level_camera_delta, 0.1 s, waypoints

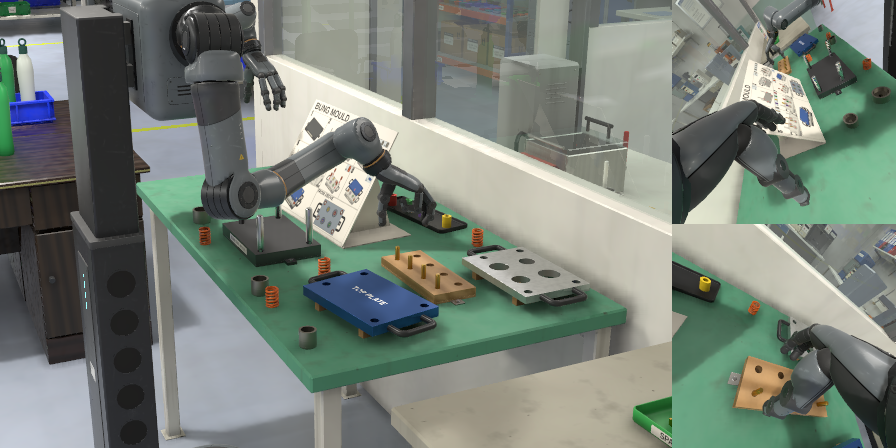R 146 710 2064, 1 100 0, 100 -1 10, 77, tips 17 0 123, 28 93 125, 6 93 124, -13 40 66. L -211 575 2653, 0 100 -1, -64 1 77, 96, tips 17 13 122, 29 -106 123, 6 -107 125, -18 -107 121. Base. Camera 828, 0 33 94, 100 1 0

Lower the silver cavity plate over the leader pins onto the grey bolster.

R591513464500520500499t500500500i500500500m500500500r500500500 L500500500500499500500 B500500500
